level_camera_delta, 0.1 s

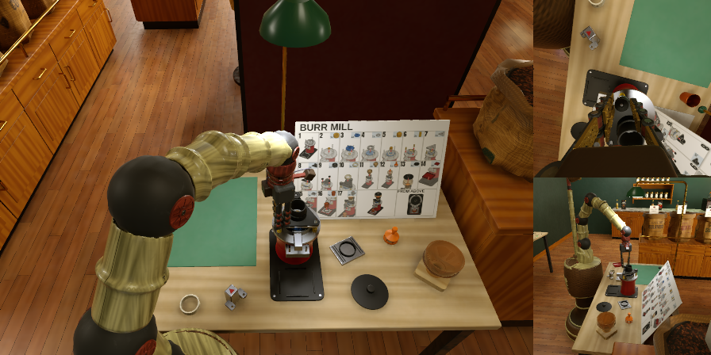R 27 851 604, 0 100 0, -30 0 95, 32. Base. Camera 1084, -1 75 67, 100 1 0

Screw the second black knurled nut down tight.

R501500500500455500479 B500500500
